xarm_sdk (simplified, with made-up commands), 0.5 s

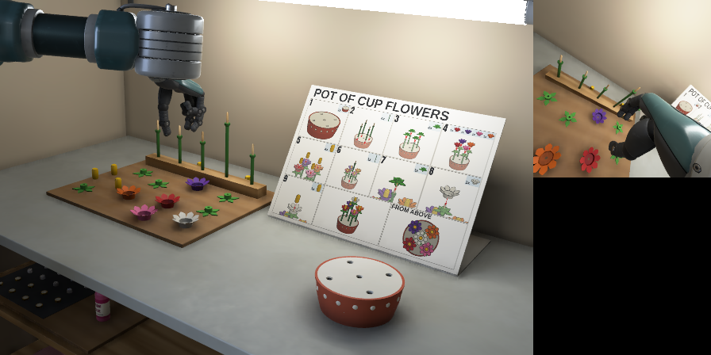R 510 -349 175, 0 0 -100, 89 -45 0, 48, tips 15 14 125, 24 76 126, 6 79 125, -10 40 66, -21 39 60. Base. Camera -698 -898 543, 90 26 -34, 29 -96 3
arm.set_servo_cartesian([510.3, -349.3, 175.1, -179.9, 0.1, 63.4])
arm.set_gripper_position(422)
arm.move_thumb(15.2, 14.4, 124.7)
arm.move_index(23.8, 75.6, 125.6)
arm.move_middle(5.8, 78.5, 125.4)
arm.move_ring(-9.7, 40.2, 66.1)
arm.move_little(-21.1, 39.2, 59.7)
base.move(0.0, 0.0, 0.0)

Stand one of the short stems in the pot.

arm.set_servo_cartesian([561.0, -453.6, 180.3, -179.7, 0.0, 62.9])
arm.set_gripper_position(243)
arm.move_thumb(15.2, 25.6, 124.2)
arm.move_index(23.8, 67.7, 125.6)
arm.move_middle(6.8, 67.8, 125.4)
arm.move_ring(-9.8, 40.3, 65.9)
arm.move_little(-20.6, 39.3, 60.1)
base.move(0.0, 0.1, 0.0)
